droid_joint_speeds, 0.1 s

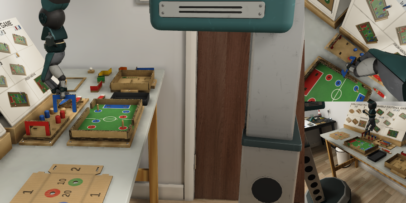R joints 16 65 92 23 -18, 503 -122 111, -60 -3 -80, 80 4 -60, 0, tips 41 51 117, 20 46 120, 5 40 64. Torso joints 844. Base. Camera -64 850 463, 27 -90 -33, -96 -28 -2

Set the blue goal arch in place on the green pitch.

[0.44, -0.08, 0.23, -0.17, -0.47, 1.00, 0.000, 0.000, 0.000, 0.000, 0.000, 0.000, 0.000, 0.000, 0.000, 0.000, 0.000, 0.000, 0.00]
